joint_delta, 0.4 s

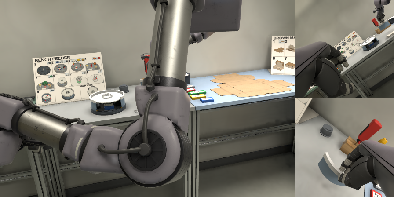R joints -38 63 108 10 -61 100, 326 -593 134, 1 -1 -100, 49 -87 1, 3, tips 15 37 124, 21 55 125, 5 55 125, -11 40 59, -27 38 54. L joints -7 34 109 96 -60 -66, 430 220 176, 25 -50 -83, -36 74 -56, 40, tips 15 -20 124, 23 -75 125, 5 -74 125, -11 -40 66, -27 -37 59. Torso joints 623. Base. Camera -47 716 503, 28 -90 -34, -96 -27 -6

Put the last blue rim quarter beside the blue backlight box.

R723264559407281261497t502513496i499492497m500493497r500502497l500502497 L500500500499500501499t500500500i500500500m500500500r500500500l500499499 B500500500
